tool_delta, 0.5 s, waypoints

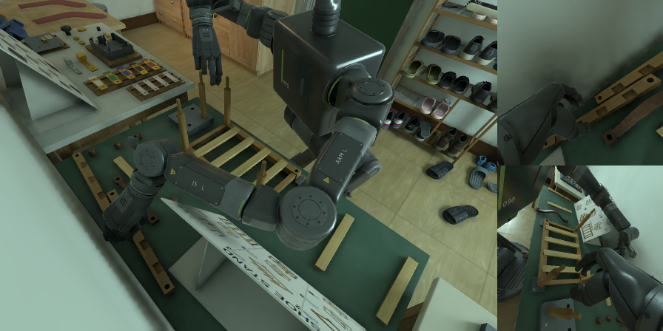R -82 415 720, 0 100 0, 28 0 -96, 34, tips 15 22 124, 24 72 126, 6 72 125, -10 41 66, -21 39 59. L -244 576 289, 0 100 0, 77 0 64, 35, tips 15 -22 125, 24 -71 125, 6 -72 125, -10 -41 67, -21 -39 59. Base. Camera 635, 5 75 66, 100 -7 0

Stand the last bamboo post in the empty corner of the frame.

R471442518501500500501t500499500m500500500r500500499l500501499 L500500499t499500500i500500500m500501500r500500500l500500500 B500500500
